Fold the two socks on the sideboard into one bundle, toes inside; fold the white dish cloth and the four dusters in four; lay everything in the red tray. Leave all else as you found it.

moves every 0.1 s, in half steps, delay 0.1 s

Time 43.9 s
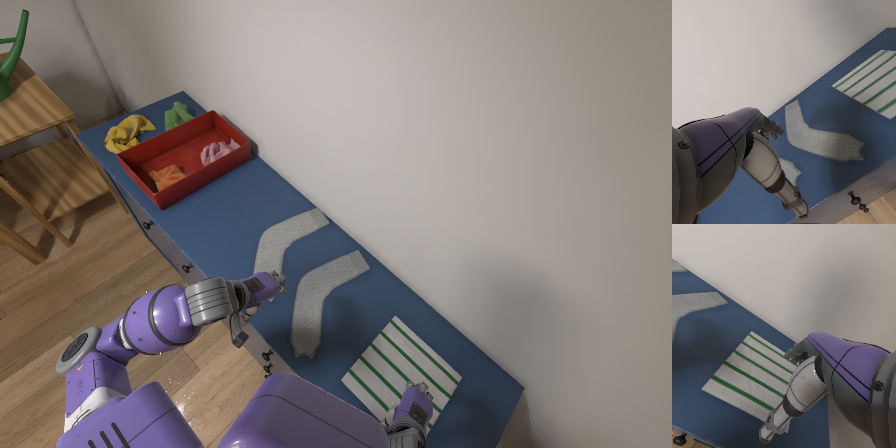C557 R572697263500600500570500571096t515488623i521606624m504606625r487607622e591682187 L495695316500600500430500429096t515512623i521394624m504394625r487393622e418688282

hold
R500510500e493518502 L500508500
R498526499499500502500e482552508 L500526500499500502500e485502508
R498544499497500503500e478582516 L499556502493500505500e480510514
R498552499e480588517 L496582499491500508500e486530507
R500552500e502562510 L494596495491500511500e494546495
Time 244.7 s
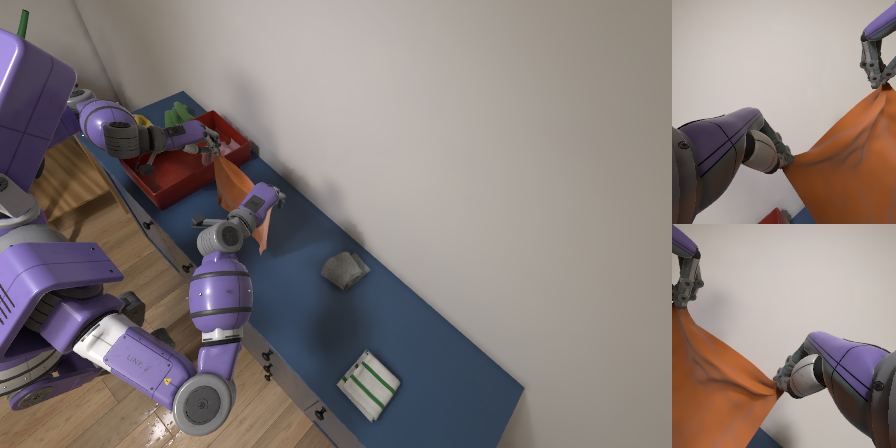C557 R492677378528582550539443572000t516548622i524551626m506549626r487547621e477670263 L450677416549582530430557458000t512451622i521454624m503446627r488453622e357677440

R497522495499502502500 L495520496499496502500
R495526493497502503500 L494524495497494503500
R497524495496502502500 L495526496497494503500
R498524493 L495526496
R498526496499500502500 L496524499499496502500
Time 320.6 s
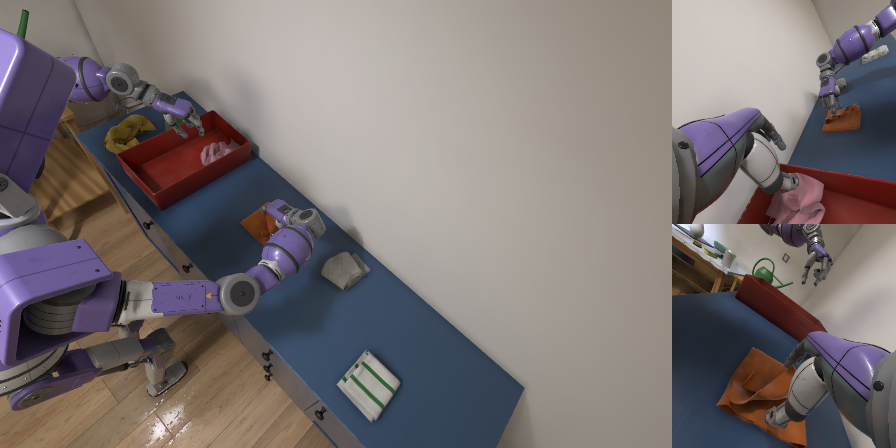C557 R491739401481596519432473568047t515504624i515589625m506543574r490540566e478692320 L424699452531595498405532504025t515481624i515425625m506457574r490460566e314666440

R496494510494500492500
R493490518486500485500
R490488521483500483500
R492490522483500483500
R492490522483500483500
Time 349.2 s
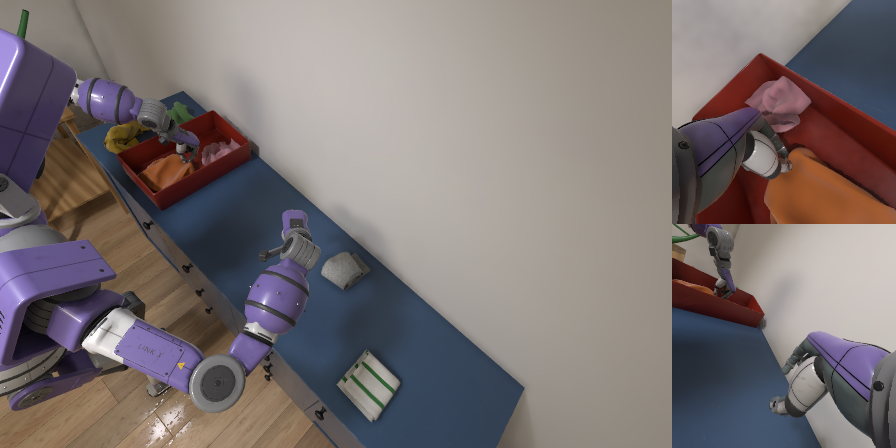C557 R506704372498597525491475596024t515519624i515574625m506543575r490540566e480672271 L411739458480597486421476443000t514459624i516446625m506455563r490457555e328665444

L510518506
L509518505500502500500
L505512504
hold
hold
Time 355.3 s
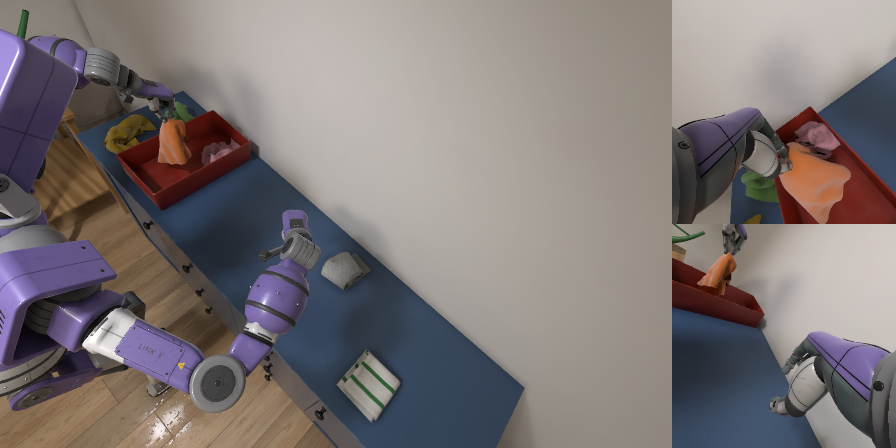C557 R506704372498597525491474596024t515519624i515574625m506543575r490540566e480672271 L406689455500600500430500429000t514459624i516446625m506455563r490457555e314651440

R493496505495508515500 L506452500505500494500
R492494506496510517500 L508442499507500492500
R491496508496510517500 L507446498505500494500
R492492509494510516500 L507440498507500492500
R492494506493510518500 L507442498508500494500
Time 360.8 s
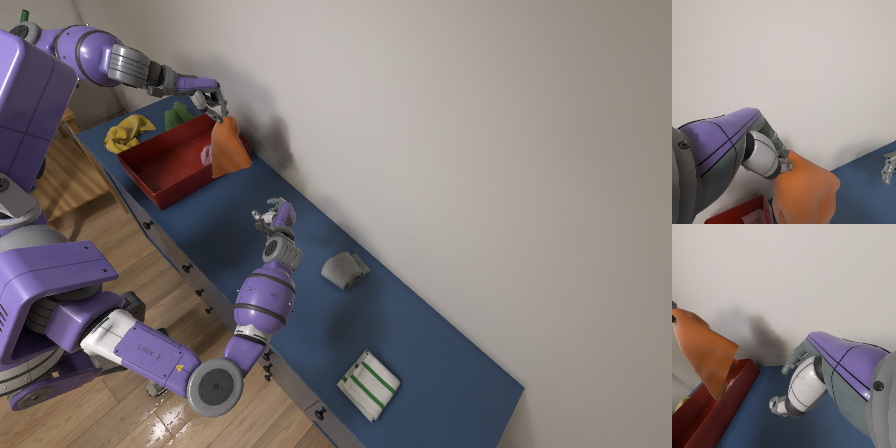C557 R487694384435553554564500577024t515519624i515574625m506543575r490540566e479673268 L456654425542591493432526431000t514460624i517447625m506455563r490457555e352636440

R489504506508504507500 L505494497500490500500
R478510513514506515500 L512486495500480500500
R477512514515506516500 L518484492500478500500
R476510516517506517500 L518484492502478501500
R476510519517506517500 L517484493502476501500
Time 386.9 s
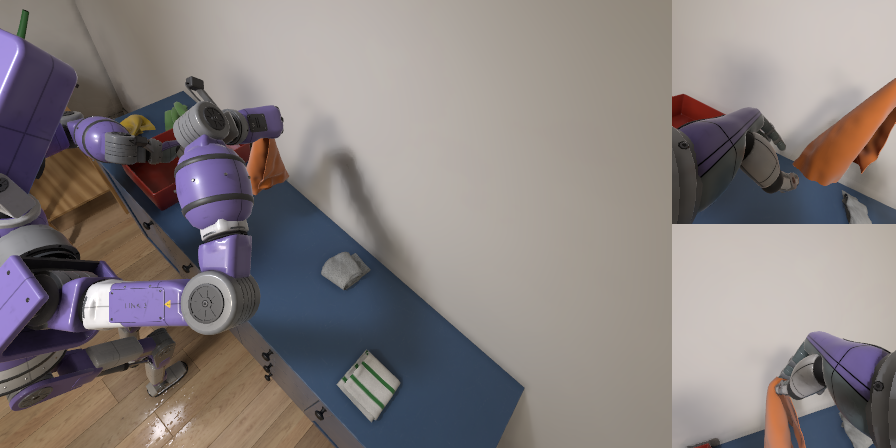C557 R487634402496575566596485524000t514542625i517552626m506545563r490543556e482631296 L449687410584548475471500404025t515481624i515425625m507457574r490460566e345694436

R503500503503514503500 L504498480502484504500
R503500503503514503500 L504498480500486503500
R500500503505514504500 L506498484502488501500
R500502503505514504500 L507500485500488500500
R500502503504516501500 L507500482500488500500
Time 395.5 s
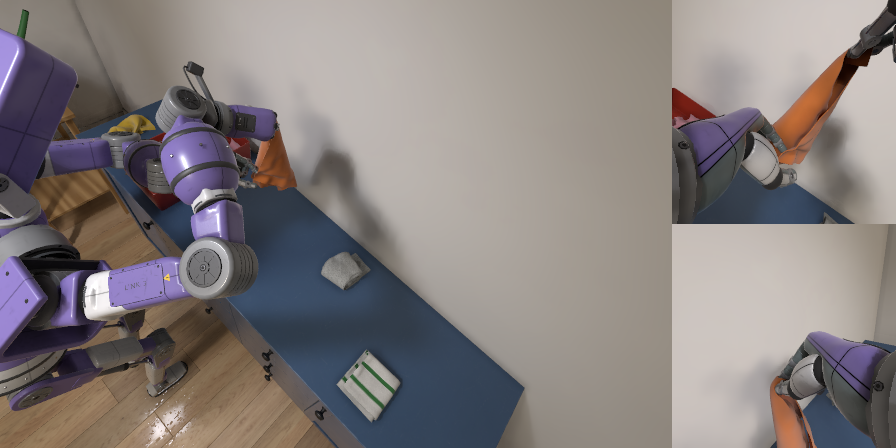C557 R489634404519567572598491484000t514542625i517552626m506545563r490543556e480626307 L480678396588547489488500401015t515474624i515432625m507457574r490460566e385691420

L510500498
hold
hold
hold
hold
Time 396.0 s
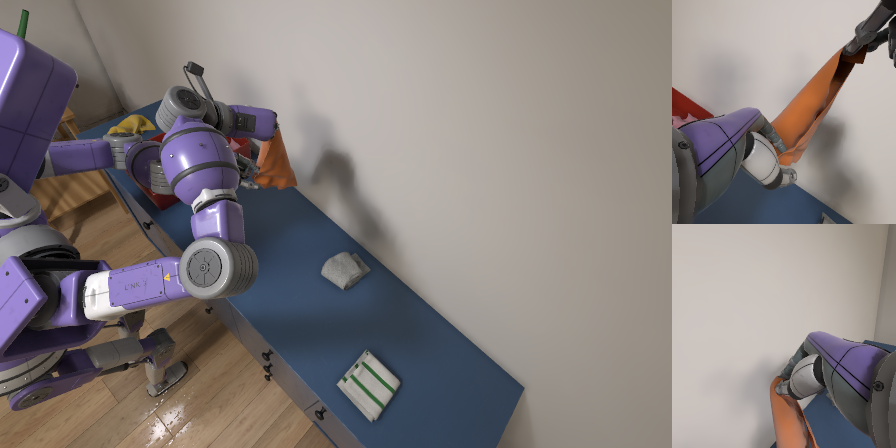C557 R489634404518567572598491484000t514542625i517552626m506545563r490543556e480626307 L482678396588547489488500401015t515474624i515432625m507457574r490460566e387691419

hold
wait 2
L504500501t500497500i500503500
L508500499t500495500i500504500
Lt500495500i500504500
Lt500496500i500504500
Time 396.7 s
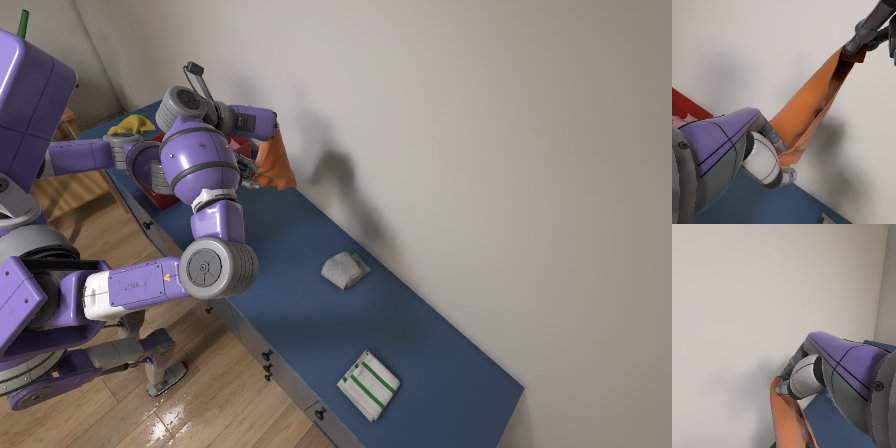C557 R489634404519567572598491484000t514542625i517552626m506545563r490543556e480626307 L483678396588547489488500401011t515471624i515434625m507457574r490460566e387690419

Lt500496500i500504500
Lt500496500i500505500
Lt500496500i501505500
Lt500496500i501505500
Lt500496500i501505500
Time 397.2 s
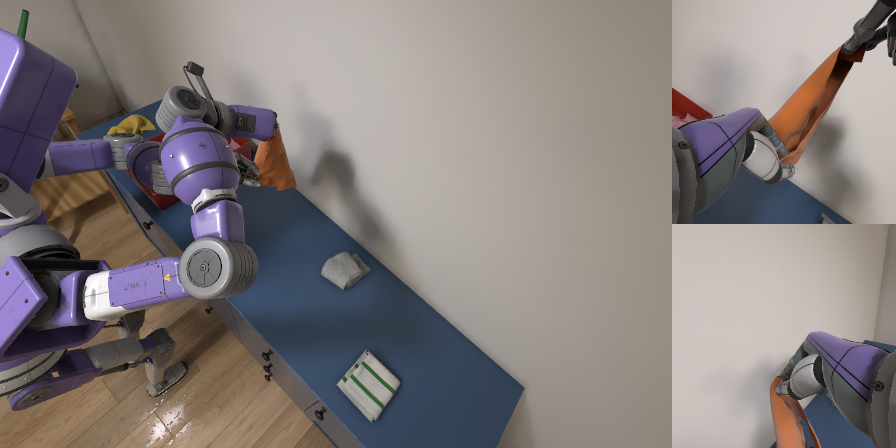C557 R489634404518567572598491484000t514542625i517552626m506545563r490543556e480626307 L483678396588547489488500401002t515466624i516440625m507457574r490460566e387690419

Lt500496500i500505500
Lt500496500i500505500
Lt500496500i501505500
Lt500495500i501505499
Lt500494499i501506498
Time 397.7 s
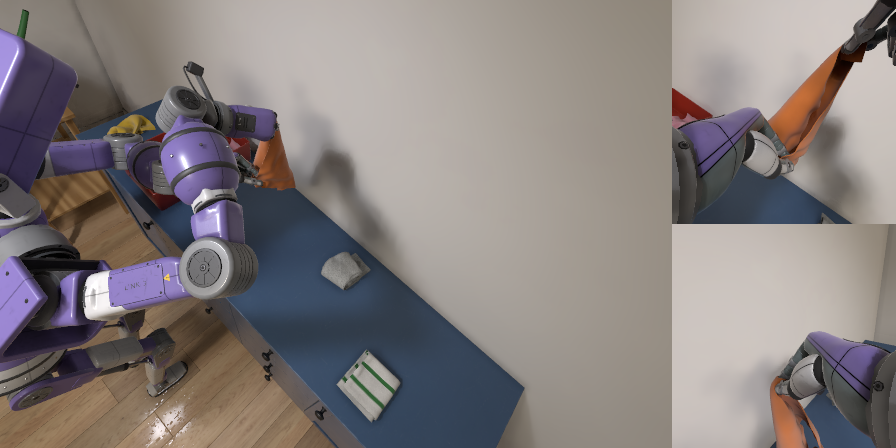C557 R489634404518567572598491484000t514542625i517552626m506545563r490543556e480626307 L483678396588547489488500401000t515461625i516446626m507457574r490460566e387690419

Lt500494500i500504499
Lt501493498i501507498m500500499r500500499
R500502497499498502500 L496498502502502501500t502486494i503515494m500500497r500500497
R502506489496488502500 L483496507500508506500t503478490i504524490
R504508483493480499500 L474494512501514508500t502477490m500500497r500500497
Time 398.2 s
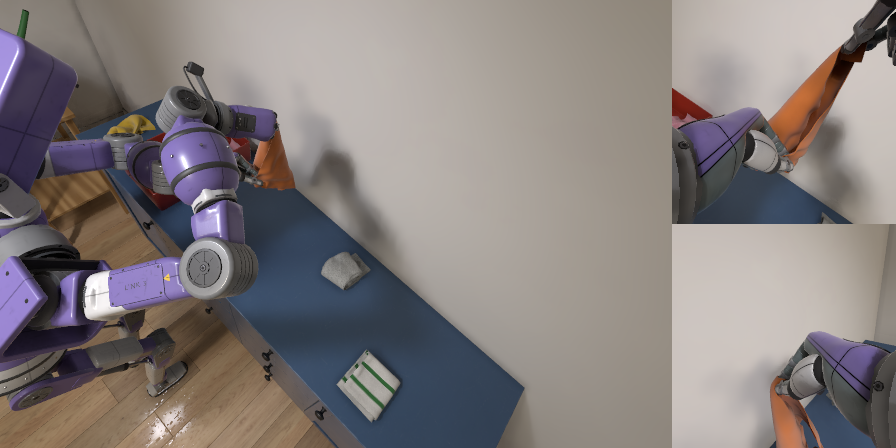C557 R489634404518567572598491484000t514542625i517552626m506545563r490543556e480626306 L483678396587547489487500401000t515460625i517448626m507457573r490460565e387690419

R506508481491478498500 L472494510502516510500m500500497r500500497
R504510483490478499500 L471492512503516508500i503521490m500500497e469488529
R504510483490478499500 L471494512502516507500m500500497r500500497e467488529
R504512483490478499500 L471492515502516510500m500500497r500500497
R503516484490480496500 L474492517507514514500m500500497
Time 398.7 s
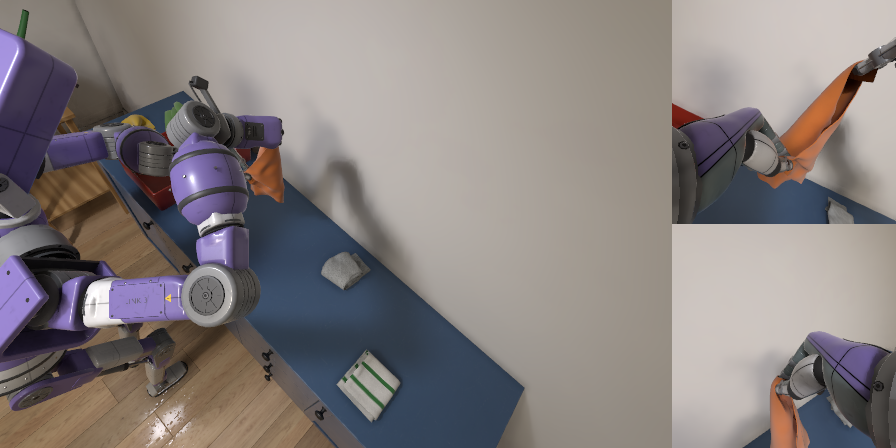C557 R490637399503574568599489507000t514542625i517552626m506545563r490543556e483631295 L474676399581555477472500404000t514459624i517449626m507456568r490460560e378688428

R503518484488478492500 L476488522511516515500m500500497r500499497
R502520486487478491500e500508476 L479488521514516515500m500500497
R502518486487480494500 L479488521511516515500
R499518486487480494500 L479488521511516515500m500499498r500499499
R502520486488478492500 L478490523512516516500
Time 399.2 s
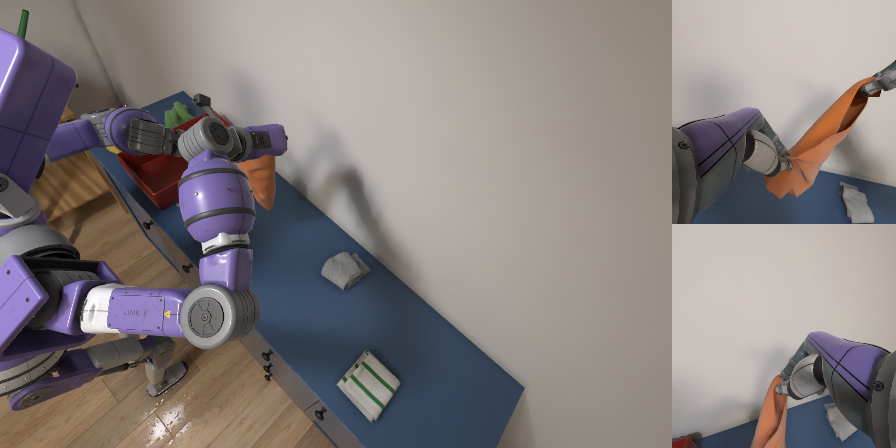C557 R490642395496580560596485525000t514542625i517552626m506545563r490543556e483634290 L468674403570566473460505409000t514458624i517448626m507456564r490459557e372682433

R502520486488478492500 L479488521511516515500m500499499r500498499
R500520484488480492500 L479488521512516513500
R499518486487480491500 L479490521514516515500
R501520487487480491500 L480490520514514515500e481468516
R502526489488480490500 L481488518515512513500
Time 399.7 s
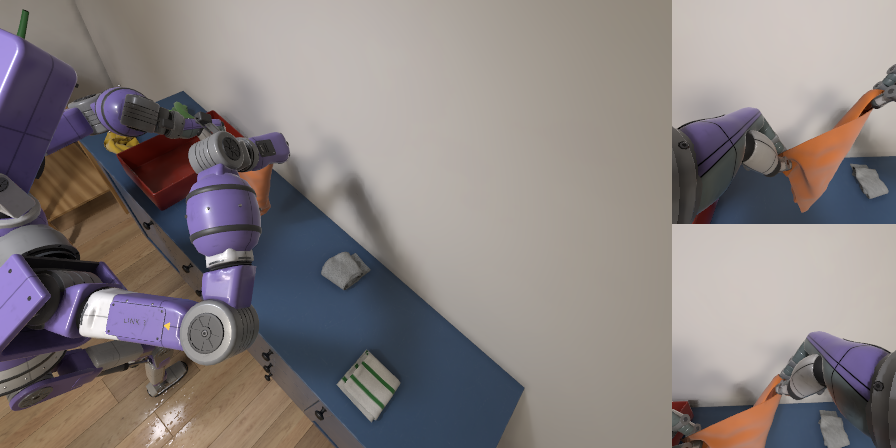C557 R490648390492587548587482546000t514542625i517552626m506545563r490543556e483637286 L461672409556578472446509417000t514458624i517448626m507455563r490457556e367676438

R501532490491482486500 L485488514519512511500
R499532492492482485500 L487490512522512511500
R499530492492484485500 L487490512522510511500
R499530492492484485500 L488490514519510511500
R499530492491482486500 L488490514521510510500
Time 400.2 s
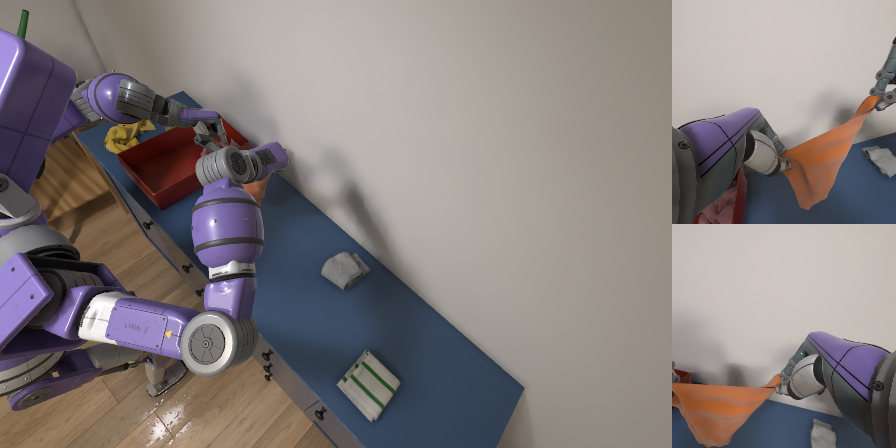C557 R490656387497592538574476563000t514542625i517552626m506545563r490543556e483642281 L456669414543589483435517426000t513458624i517448626m507455563r490456556e364667440

R499532492491482486500e497506485 L487490512521510510500
R498532490493484486500 L487488512521510510500
R498530490492482485500 L487490512521512510500
R499528492492486488500 L489492509516510509500
R500514497497492495500 L495496506509504505500
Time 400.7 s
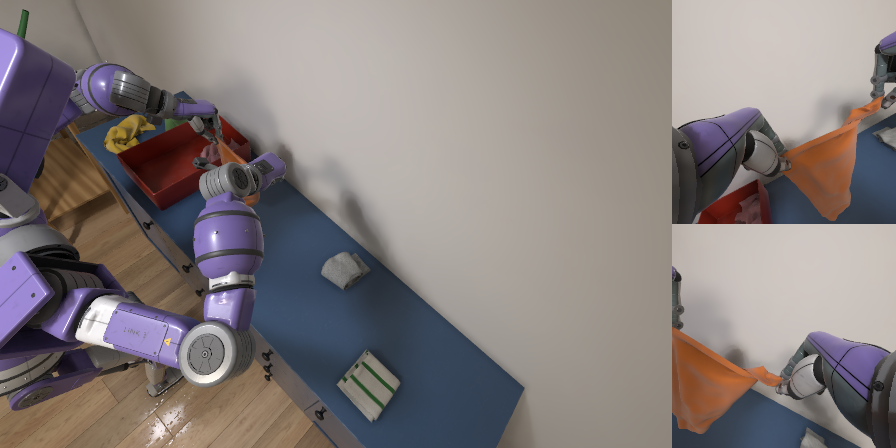C557 R490665384504595531559473576000t514542624i517553626m506545563r490543556e483644278 L453666418533594497426524437000t513458624i517448626m507455563r490456556e362662441

L499498502
R500500500500500500500
hold
hold
hold
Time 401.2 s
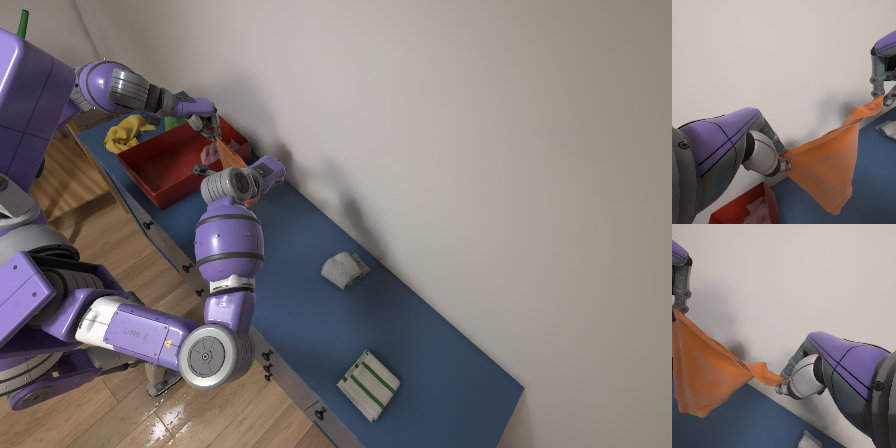C557 R490666384505595530557473577000t514542624i517553626m506545563r490543556e483645278 L452666418532595499425524439000t513458624i517448626m507455563r490456556e362661441

hold
hold
hold
hold
hold
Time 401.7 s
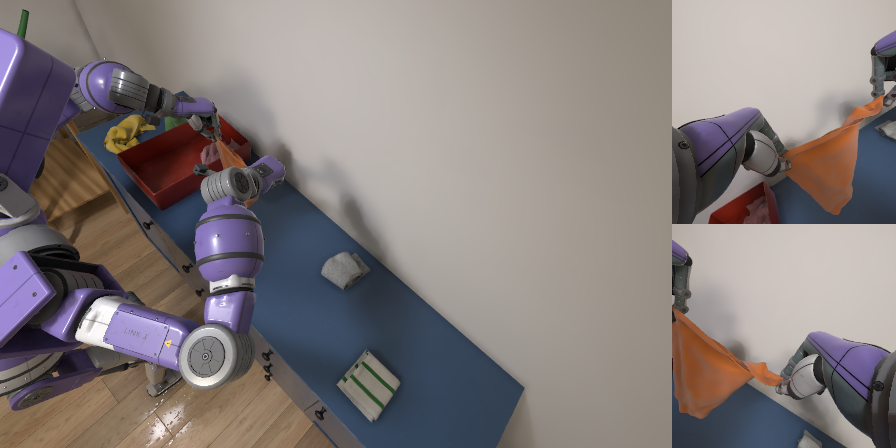C557 R490666384505595530558473577000t514542624i517553626m506545563r490543556e483645278 L452666418532595499425524438000t513458624i517448626m507455563r490456556e362661441

hold
hold
hold
R500506506504496511500 L504486501504500501500
R499512510507492525500 L508472499509498502500
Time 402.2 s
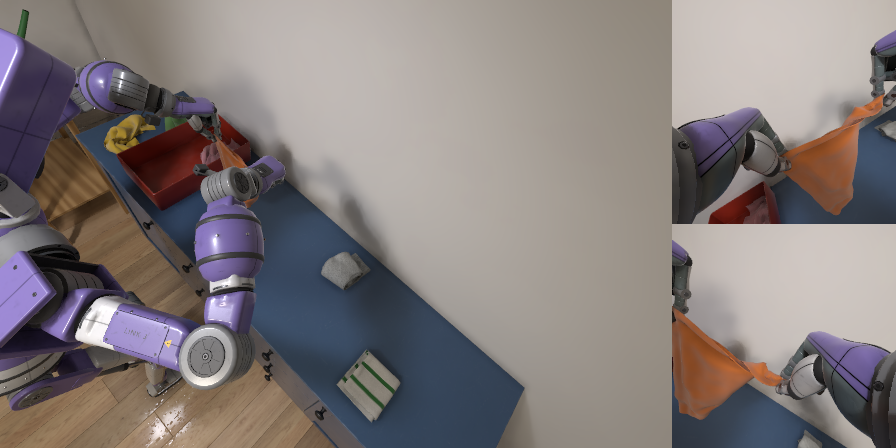C557 R489667385501595531557474578000t514542624i517553626m506545563r490543556e483645277 L452665419531595500425525439000t513458624i517448626m507455563r490456556e363660441

R501516511511492530500 L511466499510498504500
R501516511511492530500 L511464499511498502500
R499516513511492530500 L510464501510498501500
R497516513512492529500 L510466501510496501500
R497516513512492529500 L510466501509498502500
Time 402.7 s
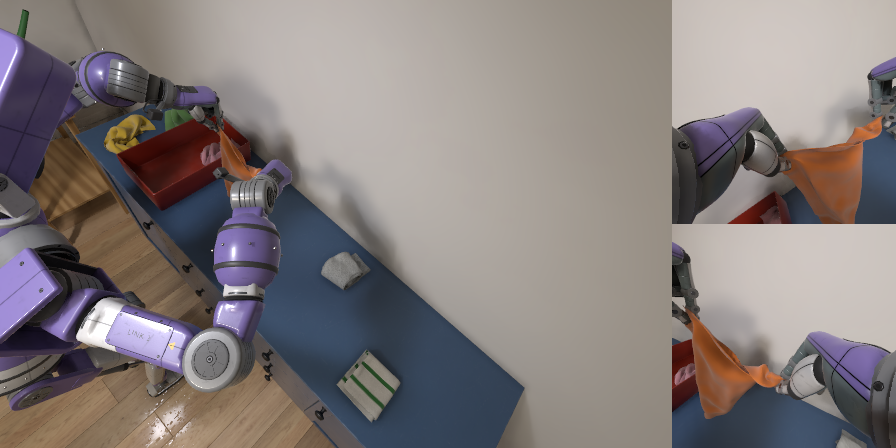C557 R488671389473588539557483580000t514542625i517552626m506545563r490543556e483649277 L455655419529595510426529439000t513458624i517448626m507455563r490456556e368653439

R499516513511492530500 L511466499509498502500
R497512516512494529500 L511468499509496502500
R491508519512496526500 L510470498509496502500e516468488
R489506519510496525500e503506508 L511468496509496502500e517466486
R487506518510496525500 L511468496509496502500e516468485
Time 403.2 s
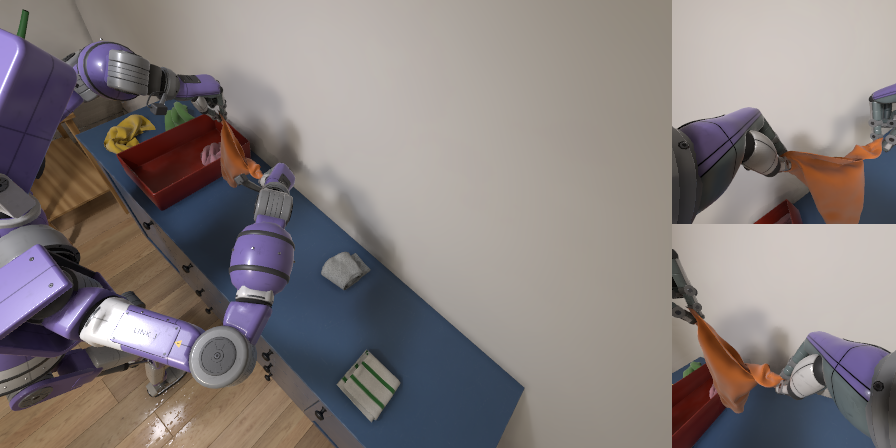C557 R486673393451575544557489582000t514542625i517552626m506545563r490543556e484653278 L458647419527595517427532440000t513458624i517448626m507455563r490456556e372646436

R487506518510496525500 L512470495507496501500
R489508519510496528500 L512470495507496501500
R489506519510498528500 L511468496509496502500
R489508519510498525500 L510470498509496502500
R486508519510496525500 L510470495507496501500
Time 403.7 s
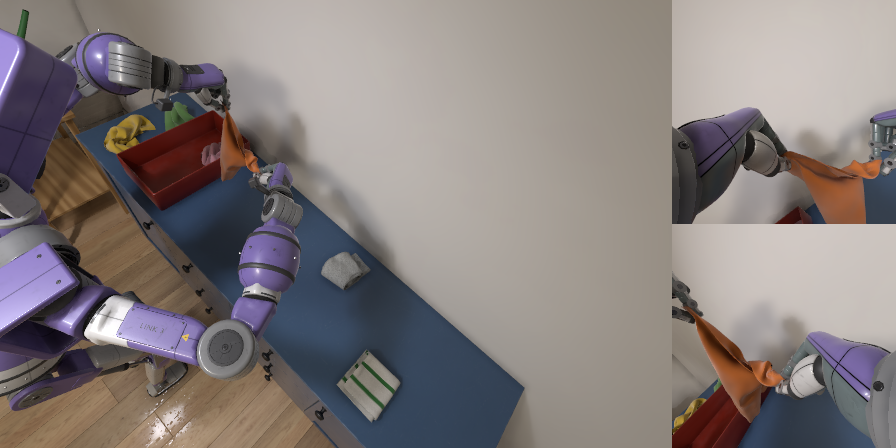C557 R482674398433556549556495583000t514542625i518552626m506545563r490543556e485656281 L461639418524594525429535439000t513458624i517448626m507455563r490456556e377638432

R487508521510496525500 L511470496507496501500
R487508521509498526500 L512470495507496504500e508460478
R489508519510498525500 L511472496507496504500e500452479
R492504512507498517500 L505482497504496501500
L501494498501498498500
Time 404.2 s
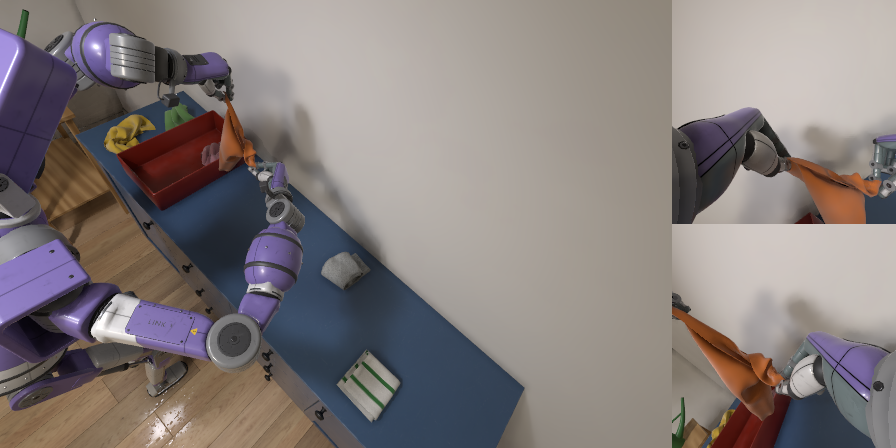C557 R478675403421535551554500584000t514542625i518552626m506545563r490543556e486663286 L464631417521592532430537439000t513458624i517448626m507455563r490456556e380629426

hold
hold
hold
Rt503520492i503479491
Rt502509496i501490496m500500503r500499502
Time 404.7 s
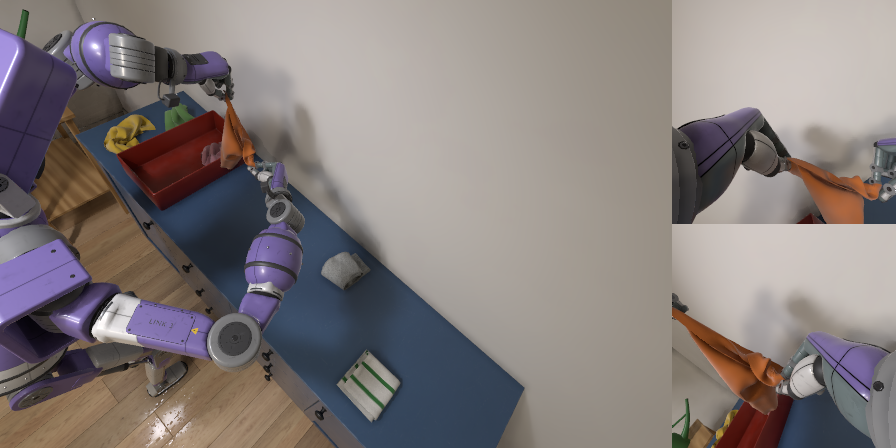C557 R478675404421534551554500584000t514542625i517552626m506545563r490543556e486664286 L464631417521592532430538439000t513458624i517448626m507455563r490456556e380628426

Rt501490499i498512500m500498507r500499505
Rt501478500i498521500m500499507r500498509
Rt502477500i498524499m500500506r500498508
Rt501484500i499515499m500500502r500499505
Rt501495500i500505500m500500502
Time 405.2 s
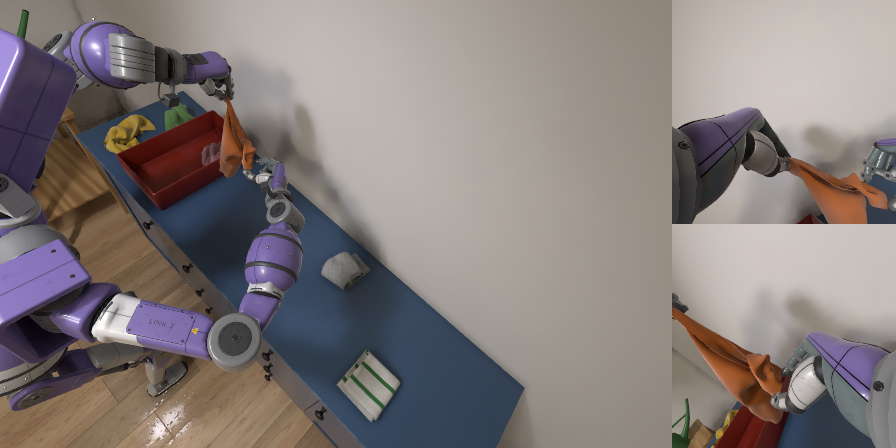C557 R478675404421534551554500584022t515521624i515573625m507544571r490540565e486664286 L464631417521592532430538439000t513458624i517448626m507455563r490456556e380628426

Rm500500503
Rt500501500i500499500
Ri500499500
hold
hold
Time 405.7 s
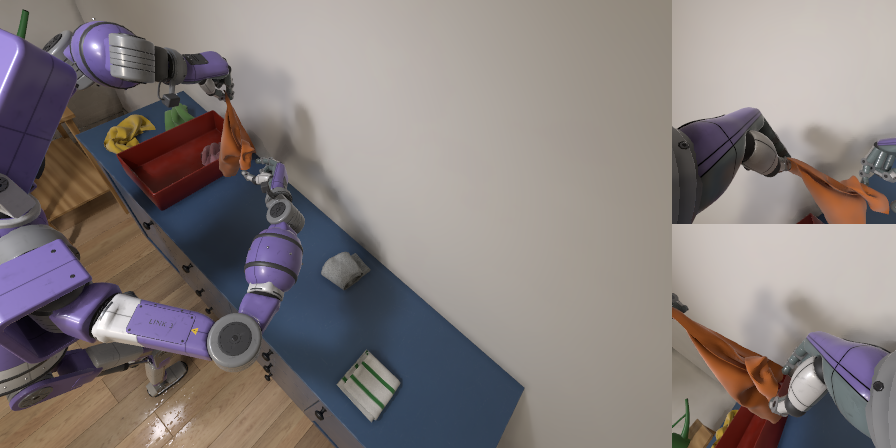C557 R478675404421534551554500584024t515519624i515575625m506544574r490540566e486664286 L464631417521592532430538439000t513458624i517448626m507455563r490456556e380628426

hold
R508508488503500503500
R517514478505500507500
R521516476505500507500
R520514477505500507500e493530486
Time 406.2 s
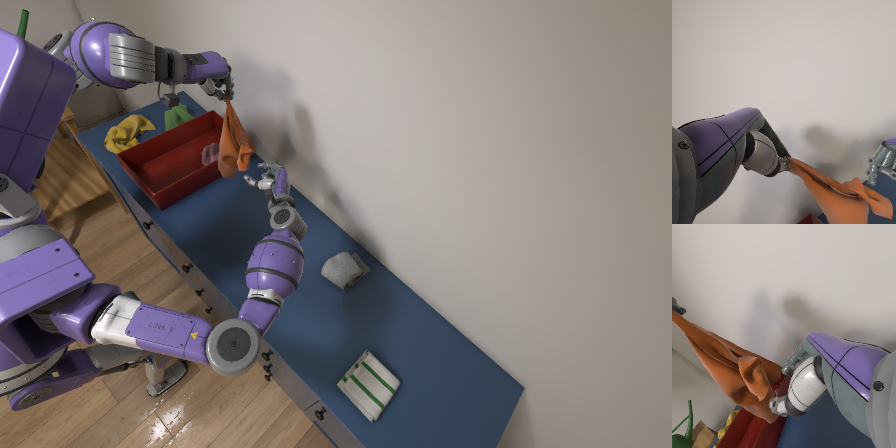C557 R480677401420531551554500584024t515519624i515574626m507544574r490540566e485666284 L464631417521592532430538439000t513458624i517448626m507455563r490456556e380628426

R521516476506500508500e492534485
R522516474506500508500e490532484
R521514476506500508500e491528486
R518516479503500508500e492524491
R510510488e494516492
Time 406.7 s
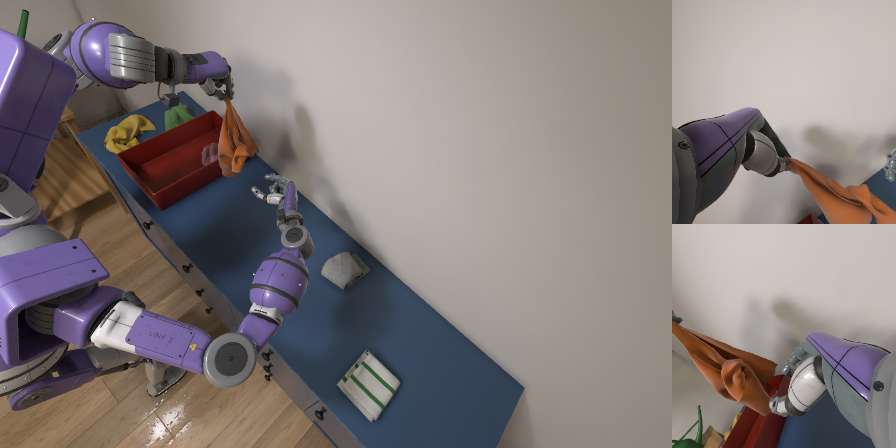C557 R486681394418522553554500584024t515519624i515574626m507544574r490540566e483674280 L464631417521592532430538439000t513458624i517448626m507455563r490456556e380628426

Re498506499
R500500500
hold
hold
hold
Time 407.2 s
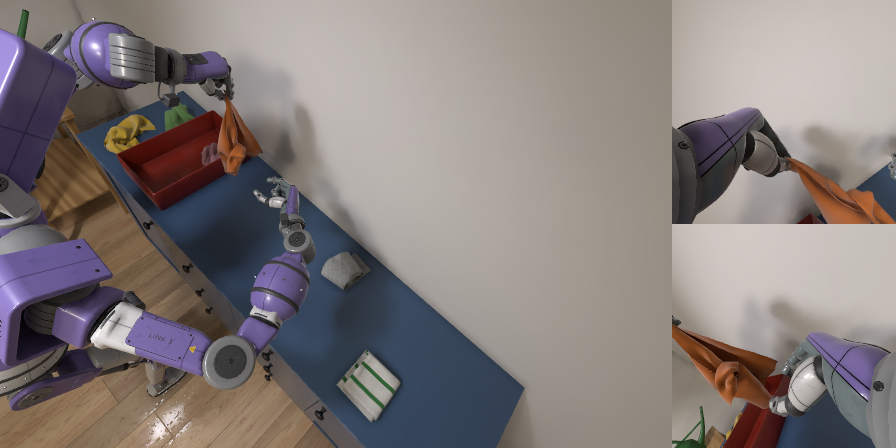C557 R487682393418521553554500584024t515519624i515574626m507544574r490540566e483675279 L464631417521592532430538439000t513458624i517448626m507455563r490456556e380628426

hold
hold
hold
hold
hold
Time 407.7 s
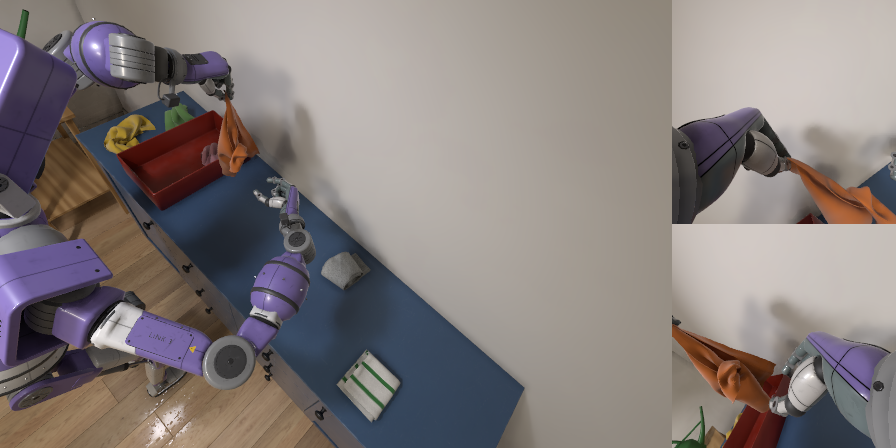C557 R487682393418521553554500584024t515519624i515574626m507544574r490540566e483675279 L464631417521592532430538439000t513458624i517448626m507455563r490456556e380628426

hold
hold
hold
hold
hold
hold
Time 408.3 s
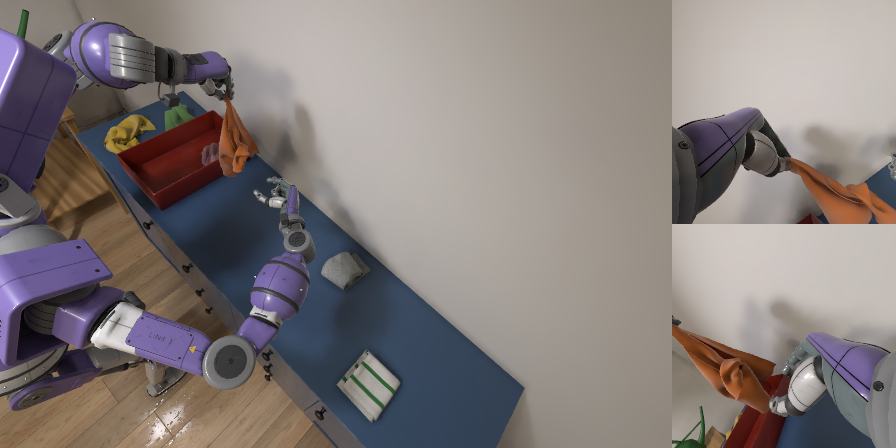C557 R487682393418521553554500584024t515519624i515574626m507544574r490540566e483675279 L464631417521592532430538439000t513458624i517448626m507455563r490456556e380628426

hold
hold
hold
hold
hold
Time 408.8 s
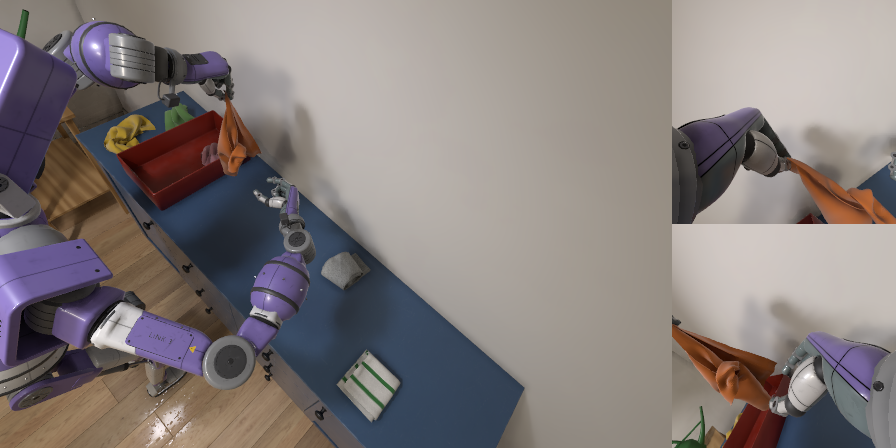C557 R487682393418521553554500584024t515519624i515574626m507544574r490540566e483675279 L464631417521592532430538439000t513458624i517448626m507455563r490456556e380628426

hold
hold
L500568500
L497608503
L488500516e484498510
L480384520
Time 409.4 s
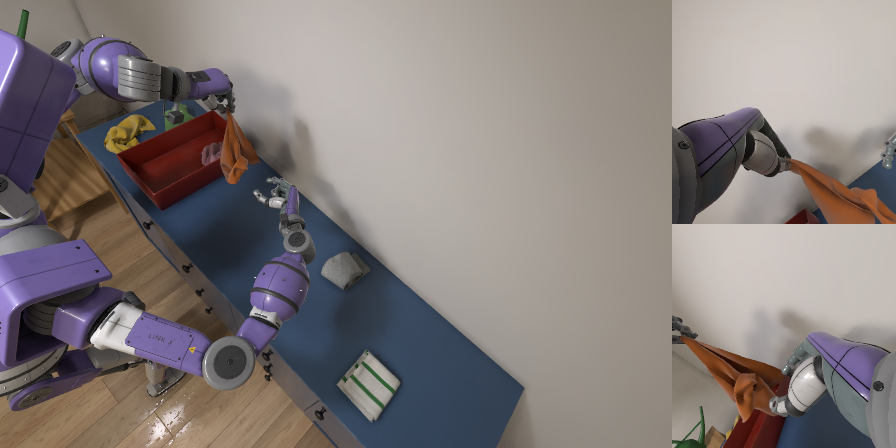C557 R487682393418521553554501584024t515519624i515574626m507544574r490540566e483675279 L463643417521592532431538439000t513458624i517448626m507455563r490456556e379635429

L499498492
L525654471e521578518
L511540499e505516504
L480370523e484434481
L487458499e497480495
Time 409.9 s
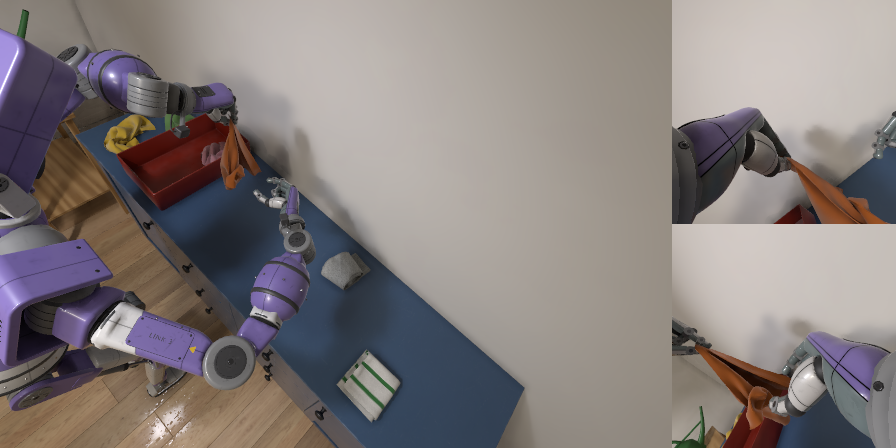C557 R488682394418521553554501584024t515519624i515574626m507544574r490540566e483675279 L464638420522592533431538439000t512458624i517448626m507455563r490456556e378629428

L521644470e520574517
L524574484e515534505
L502402504e504444474
L487374502e497434473
L490456496
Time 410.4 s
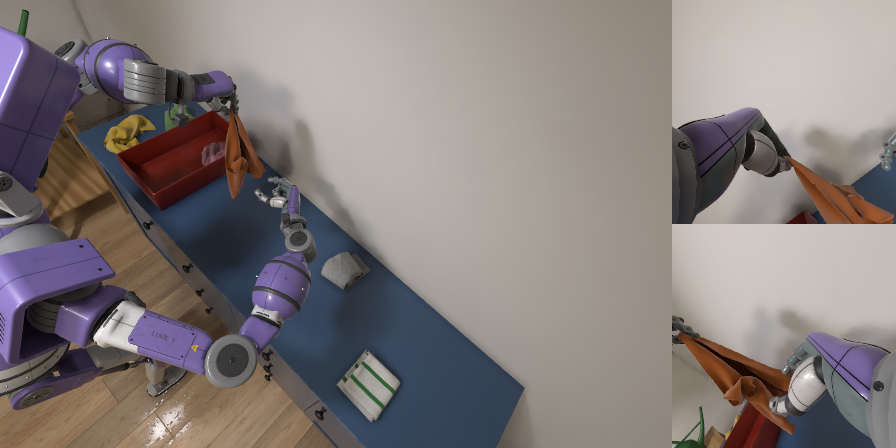C557 R487682393418521553554500584024t515519624i515574626m507544574r490540566e483675279 L464632418522592532431538439000t512458624i517448626m507455563r490456555e380628426

hold
hold
R500500500
hold
hold
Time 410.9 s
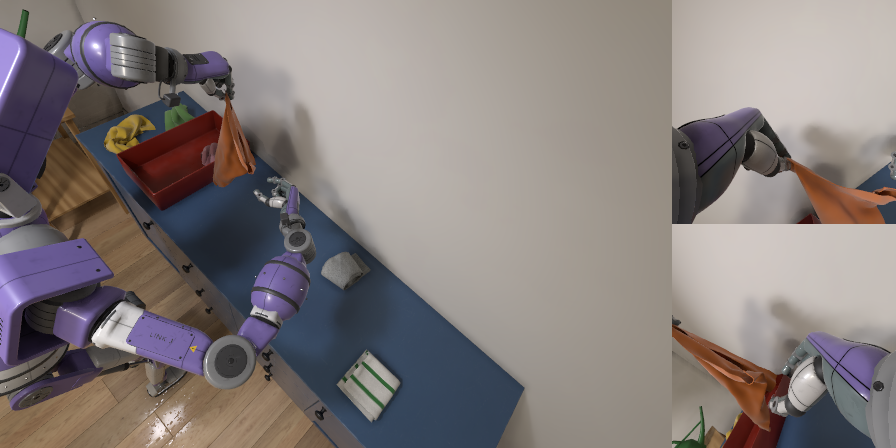C557 R487682393418521553554500584024t515519624i515574626m507544574r490540566e483675279 L464631417521592532430538439000t512458624i517448626m507455563r490456556e380628426

hold
hold
L502500501
hold
hold
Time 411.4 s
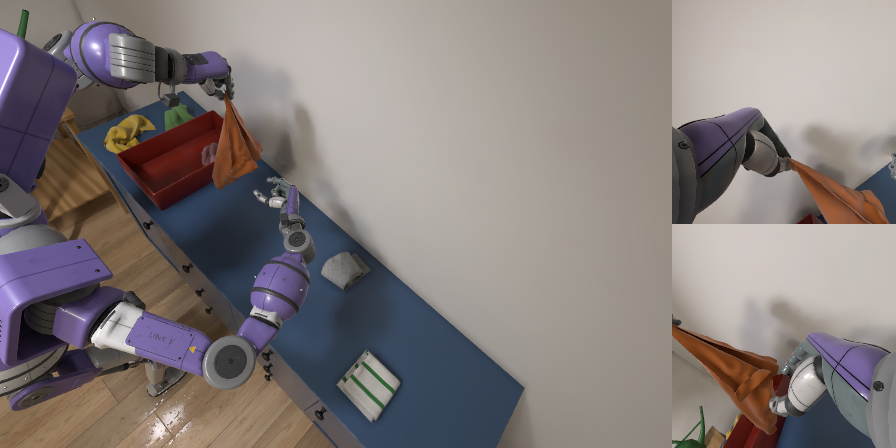C557 R487682393418521553554500584024t515519624i515574626m507544574r490540566e483675279 L464631418521592532430538439000t512458624i517448626m507455563r490456556e380628426

hold
hold
hold
hold
hold
